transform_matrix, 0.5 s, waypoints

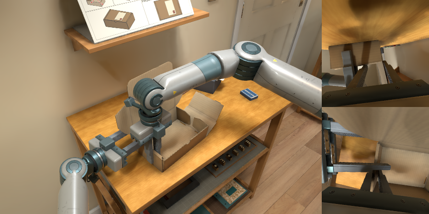R 614 90 33, 0 1 -100, -7 -100 -1, 21. L 691 71 87, 2 -99 -12, 100 2 -1, 59. Base. Camera 223 455 668, 54 -57 -62, -74 -67 -3
right matrix: 0.998 -0.070 -0.002 0.614 -0.070 -0.998 0.006 0.090 -0.002 -0.006 -1.000 0.033; gripper: 0.021
left matrix: -0.007 1.000 0.018 0.691 0.124 0.018 -0.992 0.071 -0.992 -0.005 -0.124 0.087; gripper: 0.059
base: 0.000 0.000 0.000

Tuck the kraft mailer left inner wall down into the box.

right matrix: 0.997 -0.071 0.000 0.613 -0.071 -0.997 0.005 0.091 0.000 -0.005 -1.000 0.032; gripper: 0.007
left matrix: -0.006 1.000 0.017 0.690 0.125 0.017 -0.992 0.070 -0.992 -0.004 -0.125 0.087
